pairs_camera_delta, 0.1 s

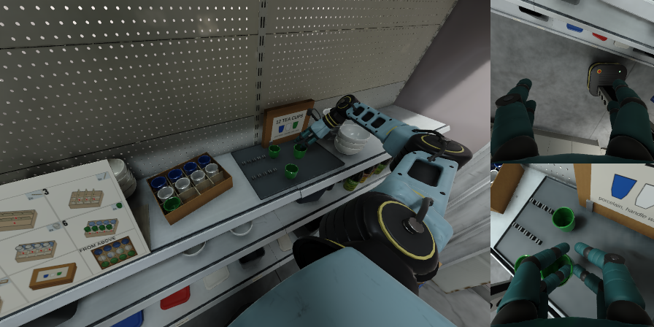R 244 -93 728, -57 48 67, 49 -46 74, 6, tips 18 -11 131, 19 11 131, -19 7 129, -19 -7 129. L -521 415 170, 0 73 69, 74 -46 49, 112, tips 19 66 131, 19 -66 131, -19 -66 131, -19 66 131. Base. Head -42 43. Camera 543, 0 -73 -69

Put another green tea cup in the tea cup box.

R: position x=-38 y=-22 z=-45 rotation rx=-0.1 ry=-2.0 rz=-1.9 grip=+1 index index_x=+0 index_y=+0 index_z=+0 middle middle_x=+0 middle_y=-15 middle_z=-9 ring ring_x=+0 ring_y=+15 ring_z=-9 | L: position x=+0 y=+0 z=+0 | base forward=+0 left=+0 turn_left=+0.0
